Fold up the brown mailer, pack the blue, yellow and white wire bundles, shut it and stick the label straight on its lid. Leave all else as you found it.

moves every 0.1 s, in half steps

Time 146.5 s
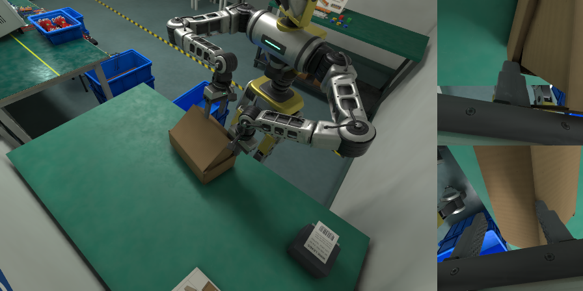C553 R509650403489599490425485436065e469601464 L535673372495600504436494577000e599599338

R500504500 L497468488
L491470487
L485486485
L481504485
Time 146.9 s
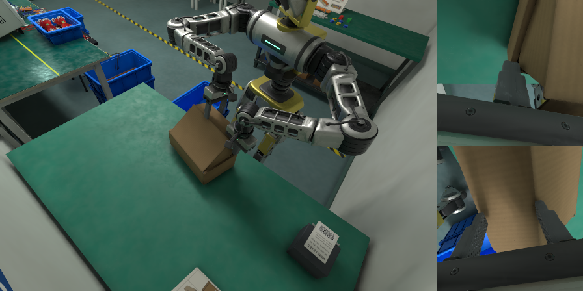C553 R509651403489599491425486436065e469601464 L532668369497600504436495577000e598597338

L490518491
L502524502
L508522508
L508518508
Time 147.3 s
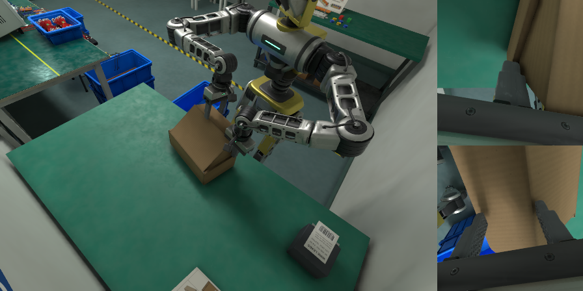C553 R509651403489599491425486436065e469601464 L532672369497600504436495577000e597599338

L508520506
L508520506
L506514504
L504510502502502498500
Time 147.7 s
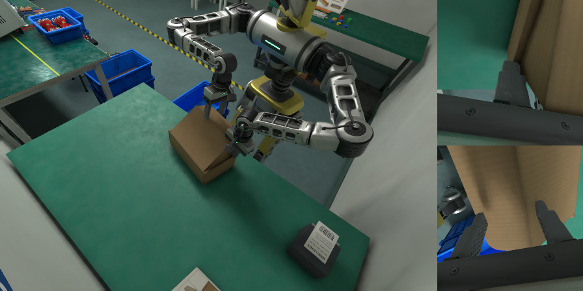C553 R509651403489599491425486436065e469601464 L533674370496600503436495577000e598600338

hold
hold
R494520492491504512500 L504510502500500498500
R491536485481508523500
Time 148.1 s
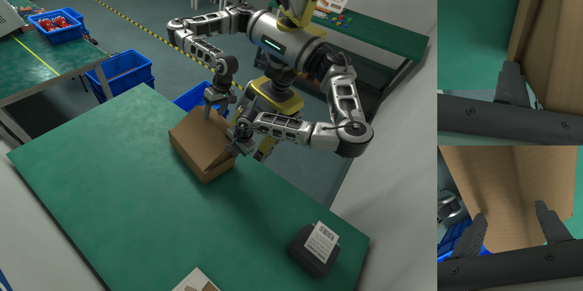C553 R508654402483598487424478438065e470601463 L533674370496600504436494577000e598600338

R491532487479506525500
R489520489481502525500
R487516489485500519500
R485514487491500512500
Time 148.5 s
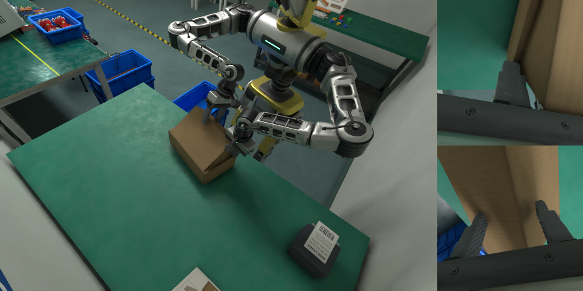C553 R506658399468591474428459444066e470603462 L533674370496600504436494577000e598600338

R479516485498500502500
R477518481504500494500
R475516481511500489500
R477512483513500483500
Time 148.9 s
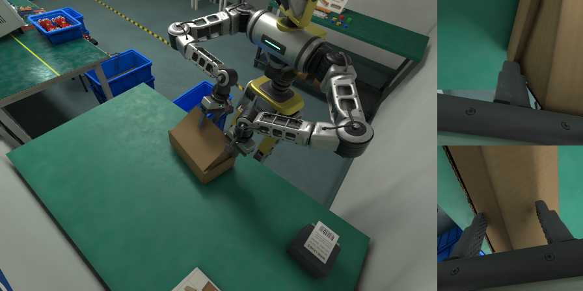C553 R501662396473594479426466442066e470605463 L533674370496600504436494577000e598600338

R481514487513502483500
R486516491511502487500
R496518498504500496500
R502518502496500506500 L506510500
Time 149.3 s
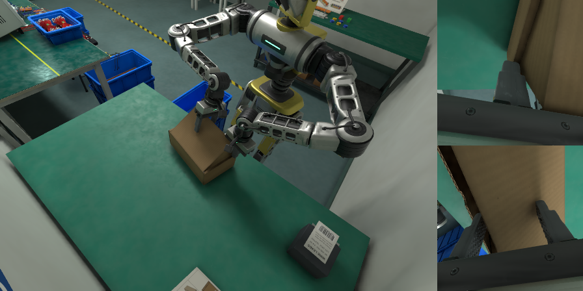C553 R500665395479597484424474441067e470606463 L533674370496600504436495577000e598600338

R504520504493500510500 L510504493498502496500
R506520504491500510500 L513502485496504494500
R506518504494500508500 L511510479494504494500
R506514504496500506500 L505518480494504496500
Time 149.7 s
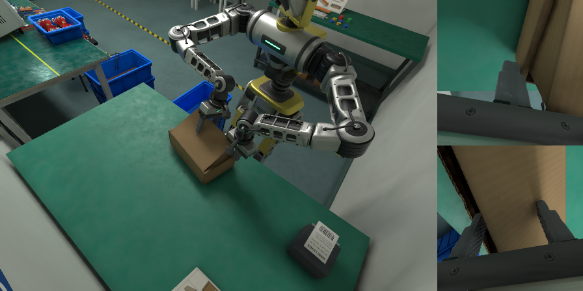C553 R501668396472593478426464443067e471608463 L535675367500600501438499579000e598600338

R506510504498500504500 L499530488
R504504504500500502518 L496538494e492512502
R504488506 L500526498e492504502
R502466508
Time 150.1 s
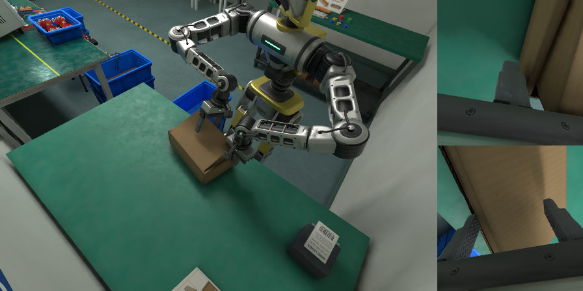C553 R501666397470593477427462443085e471608463 L535681366500600500439500579000e597602338

R499446518500500498500
R496436530502502496500 L500506500
R488434543505506490500e478462539 L502520502
R481438555507510486500 L502534502
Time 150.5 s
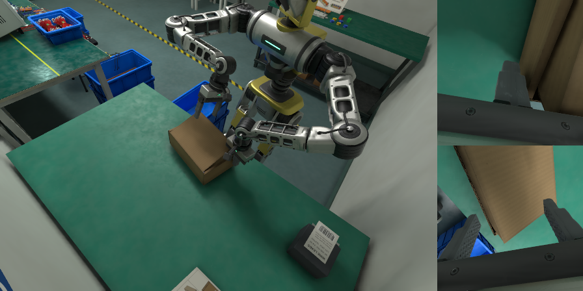C553 R500652405474594480424467445085e467601468 L535684366500600500439500579000e597602338

R472446567509514484500 L500542500
R466452574511514483500 L500542500
R464452576511514481500 L500538500
R466456570511514481500 L500534500
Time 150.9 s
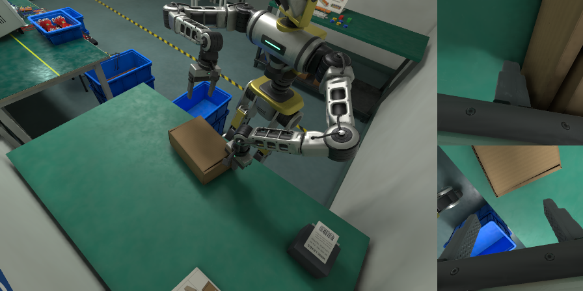C553 R493641421486598489414482451085e462596485 L535692366500600500439500579000e595607339

R480474543507510488500 L500528500
R493492514 L500522500
L500514498
L500510498
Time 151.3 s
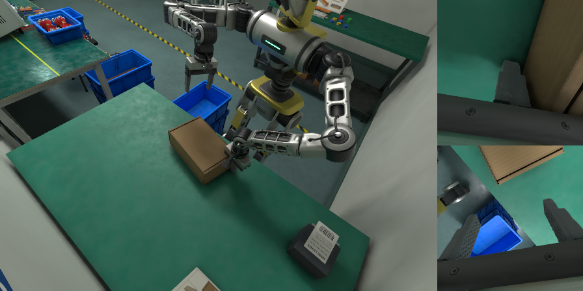C553 R491638425489599491413486454085e461595491 L535695366499600500439499579000e595609340

L502510498
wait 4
R498502498
hold
hold
hold
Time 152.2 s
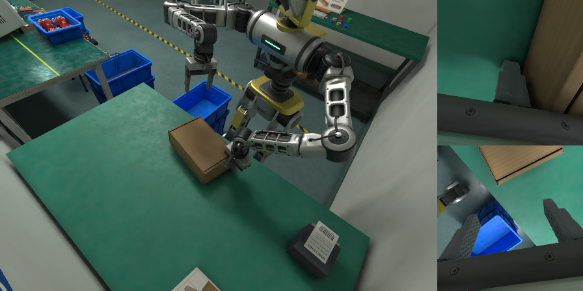C553 R491639424489599491413486454085e461595491 L535695366499600501439499579000e595609340

L511466491
L517424483
L519402483e539444488
L523402485
